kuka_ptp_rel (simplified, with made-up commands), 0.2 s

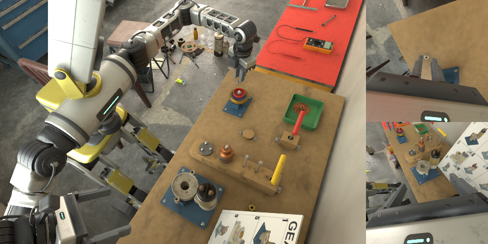R joints 12 64 38 135 -65 88 -22, 313 -243 216, 47 67 -58, 88 -40 25, 110. L joints 89 83 -84 105 -89 95 80, 381 427 34, 0 0 -100, 85 -53 0, 22. Torso joints 282. Base. Camera 559 -257 731, -34 46 -82, 88 46 -11

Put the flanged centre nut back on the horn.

R: PTP_REL {A1 -0.03, A2 -0.09, A3 0.12, A4 0.02, A5 0.02, A6 0.09, A7 -0.01}
L: PTP_REL {A1 -1.33, A2 0.24, A3 -0.65, A4 0.33, A5 -0.66, A6 -1.88, A7 0.05}
